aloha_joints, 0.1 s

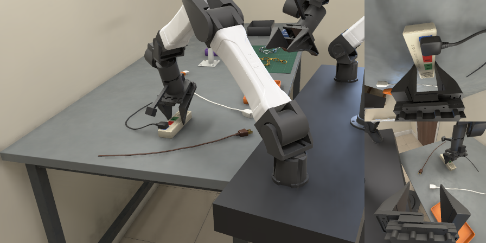R joints -6 -44 154 50 38 117, 230 -158 210, 29 76 -58, 93 -37 -3, 75. L joints 29 50 74 42 72 -53, 482 41 21, 6 -38 -92, 100 10 2, 43. Camera -116 947 518, 49 -76 -42, -86 -50 -9
[0.513, 0.867, 1.284, 0.739, 1.260, -0.925, 0.58, -0.105, -0.775, 2.692, 0.880, 0.659, 2.036, 1.00]

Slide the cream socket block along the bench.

[0.572, 0.861, 1.297, 0.701, 1.288, -0.810, 0.45, -0.105, -0.775, 2.692, 0.880, 0.659, 2.036, 1.00]
